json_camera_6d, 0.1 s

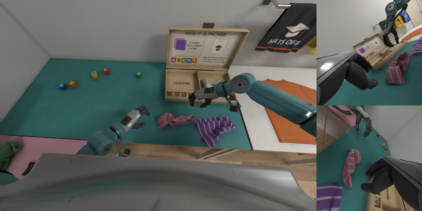R 201 -3 610, -1 50 87, -94 -29 16, 28, tips 15 26 125, 21 68 126, 4 69 125. L -64 64 579, 45 10 89, -38 92 8, 35, tips 15 -22 124, 21 -72 126, 4 -72 125. Base. Head 3 60. Camera 1417, 0 -50 -87
{"right": {"position": [0.201, -0.003, 0.610], "rotation": [-0.330, 0.819, -0.470, -0.944, -0.289, 0.159], "gripper": 0.028, "thumb": [0.015, 0.026, 0.125], "index": [0.021, 0.068, 0.126], "middle": [0.004, 0.069, 0.125]}, "left": {"position": [-0.064, 0.064, 0.579], "rotation": [0.811, 0.374, -0.450, -0.379, 0.922, 0.083], "gripper": 0.035, "thumb": [0.015, -0.022, 0.124], "index": [0.021, -0.072, 0.126], "middle": [0.004, -0.072, 0.125]}, "base": [0.000, 0.000, 0.000], "head": [0.056, 1.048]}

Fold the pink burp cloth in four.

{"right": {"position": [0.201, 0.005, 0.614], "rotation": [-0.204, 0.849, -0.487, -0.979, -0.180, 0.096], "gripper": 0.028, "thumb": [0.015, 0.025, 0.125], "index": [0.021, 0.069, 0.126], "middle": [0.004, 0.068, 0.126]}, "left": {"position": [-0.042, 0.080, 0.580], "rotation": [0.793, 0.376, -0.480, -0.351, 0.925, 0.145], "gripper": 0.035, "thumb": [0.015, -0.022, 0.124], "index": [0.021, -0.072, 0.126], "middle": [0.004, -0.072, 0.125]}, "base": [0.000, 0.000, 0.000], "head": [0.056, 1.047]}
